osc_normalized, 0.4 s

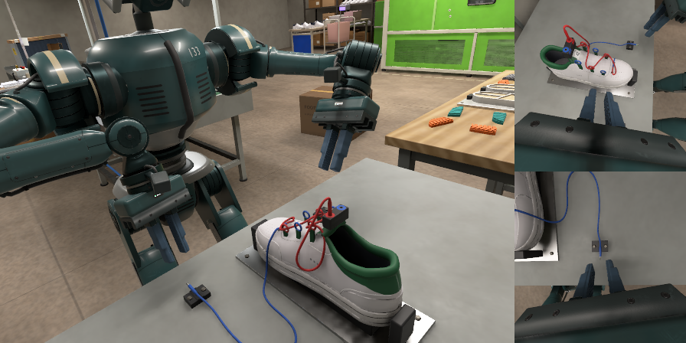R 354 -179 85, 30 3 -95, 19 -98 3, 22. L 472 99 179, 14 -62 -77, -98 0 -18, 16. Base. Camera 822 -339 447, -71 55 -44, 65 76 -11

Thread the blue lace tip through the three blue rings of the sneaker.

[-0.020, -0.008, -0.170, 0.038, -0.042, -0.154, 0.60, -0.001, -0.001, 0.000, 0.003, 0.011, -0.004, 0.70, 0.000, 0.000, 0.000]
